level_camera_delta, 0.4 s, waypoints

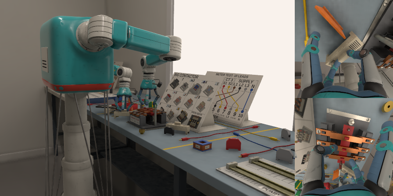R 6 262 1519, 0 100 0, -100 0 8, 44, tips 0 -29 123, 96 0 108, 0 28 123, -96 0 108. L -131 322 1639, 1 97 -25, 100 -1 -1, 24, tips 0 18 122, 76 0 122, 0 -19 121, -81 0 120. Base. Camera 381, 0 15 99, 100 0 0

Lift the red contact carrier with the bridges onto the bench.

R500500500500500500501t500500500i500500500m500501500r500500500 L500509500500500500485t500480488i500500500m500527483r496500497 B500500500
